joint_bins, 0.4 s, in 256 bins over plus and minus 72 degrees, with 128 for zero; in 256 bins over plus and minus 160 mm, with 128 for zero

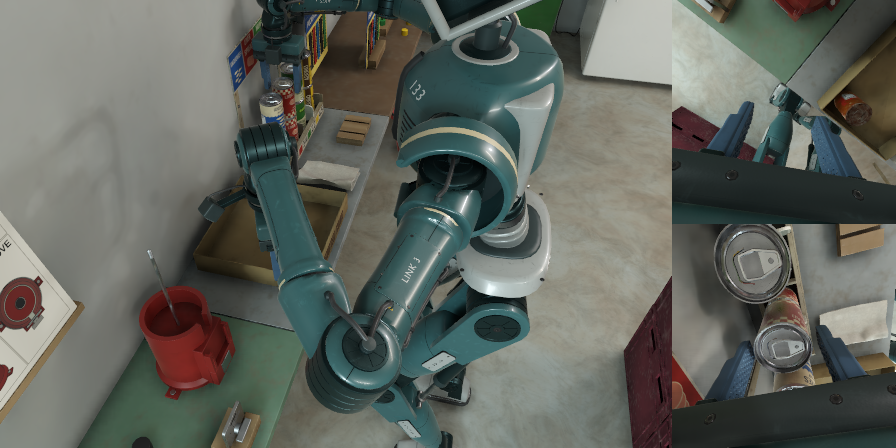R joints 78 52 -69 100 -96 102 -43, 473 -268 990, 1 0 -100, -100 4 -1, 65. L joints 90 80 -69 136 -76 104 -99, 294 297 1045, 1 0 -100, 40 -92 0, 61. Torso joints 394. Base. Camera 50 829 1692, 19 -68 -71, -97 -24 -3

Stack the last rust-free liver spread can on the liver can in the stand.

131 127 129 127 130 131 128 151 128 128 128 128 128 128 128 142 128 128 128 128
